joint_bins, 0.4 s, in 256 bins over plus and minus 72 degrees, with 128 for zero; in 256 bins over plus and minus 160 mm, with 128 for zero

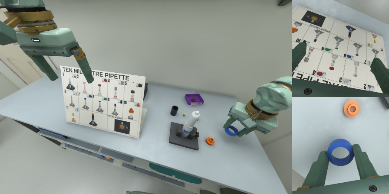R joints 116 73 -111 122 -121 99 -125, 420 -341 96, 0 0 -100, 60 80 0, 42. L joints 157 53 -119 113 164 -116 91, 413 261 320, 0 0 -100, 1 100 0, 110. Torso joints 248. Base. Camera 186 8 485, 71 7 -70, 10 -99 0

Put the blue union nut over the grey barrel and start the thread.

142 115 138 131 139 145 112 74 128 128 128 128 128 128 128 255 128 128 128 128
